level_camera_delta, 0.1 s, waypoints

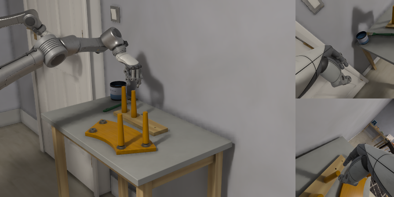R -75 562 1780, 0 100 -1, 78 0 -63, 17, tips 15 27 134, 17 74 135, 7 46 80, -11 43 71. L -508 521 2166, 0 100 0, -93 0 -36, 30, tips 15 -27 135, 25 -73 136, 6 -74 135, -11 -74 131. Base. Camera 745, -1 34 94, 100 2 0

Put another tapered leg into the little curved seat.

R500501504501499500501t500500499i500500500m500500500r500500500 L500499500500500500499t500500500i500500499m500501500r500500500 B500500500
